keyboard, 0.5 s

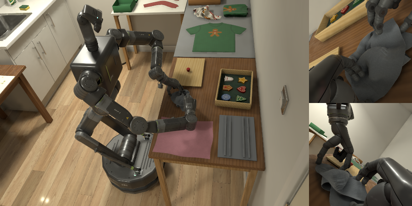R 48 1191 1120, 4 71 70, 5 -71 71, 44, tips 15 17 124, 24 76 126, 6 76 125, -10 40 66, -21 39 59. L -26 1217 1239, 0 100 0, -100 0 -7, 46, tips 15 -17 125, 24 -77 125, 6 -77 125, -10 -40 66, -22 -39 60. Base. Camera 1232, -10 72 69, 99 14 0

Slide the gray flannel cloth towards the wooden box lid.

R> f1 w1 x10 thumb 0 5 0 index 0 -6 0 middle 0 -5 0 L> f1 x10 thumb 0 -6 0 index 0 5 0 middle 0 5 0
